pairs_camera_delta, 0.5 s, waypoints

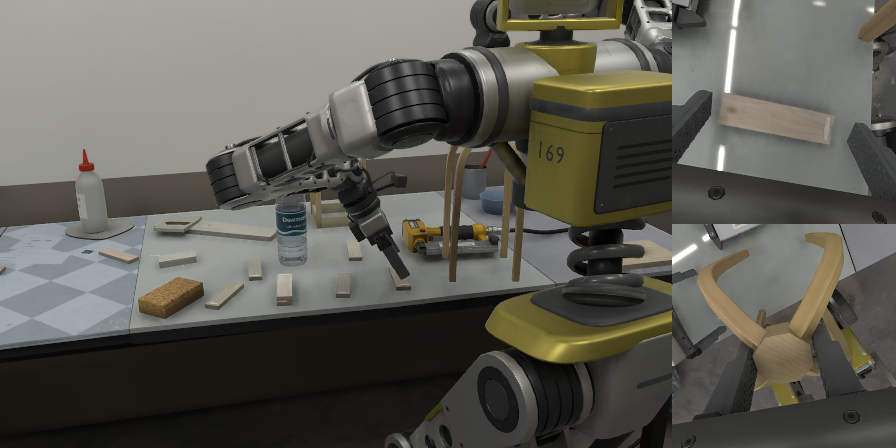R 276 -166 1222, 2 94 33, 100 -1 -5, 43. L 120 70 1302, 52 80 31, 7 33 -94, 110. Base. Camera 539, -2 -94 -33

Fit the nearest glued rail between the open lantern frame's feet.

R: position x=+0 y=+9 z=+3 rotation rx=+0.0 ry=+0.0 rz=+0.0 grip=-9 | L: position x=+1 y=+23 z=+11 rotation rx=+0.2 ry=-0.1 rz=+0.1 grip=-40 | base forward=+0 left=+0 turn_left=+0.0
